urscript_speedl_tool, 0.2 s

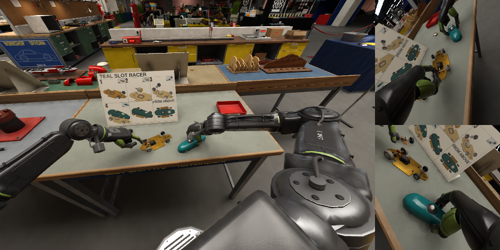R 35 511 418, -1 100 0, -55 0 84, 45, tips 14 17 124, 24 77 125, 6 77 126, -10 43 56, -22 42 50. L -275 480 348, -1 100 0, -68 -1 -74, 0, tips 33 -78 94, 29 -110 121, 6 -41 64, -10 -38 58, -22 -38 54. Base. Head -30 43. Camera 530, 0 69 73, 100 0 0

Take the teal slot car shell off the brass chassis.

speedl(in_tool([0.000, 0.000, 0.000, 0.00, 0.00, 0.00]), a=5) # right
rq_move(174) # right
set_thumb([0.000, 0.000, 0.000]) # right
set_index([0.000, 0.000, 0.000]) # right
set_middle([0.000, 0.000, 0.000]) # right
set_ring([0.000, 0.000, 0.000]) # right
set_little([0.000, 0.000, 0.000]) # right
speedl(in_tool([-0.004, -0.001, -0.001, 0.00, 0.00, 0.00]), a=5) # left
rq_move(255) # left
set_thumb([0.000, 0.000, 0.000]) # left
set_index([0.000, 0.000, 0.000]) # left
set_middle([0.000, 0.000, 0.000]) # left
set_ring([0.000, 0.000, 0.000]) # left
set_little([0.000, 0.000, 0.000]) # left
set_base([0.000, 0.000, 0.00])
set_head([0.00, 0.00])
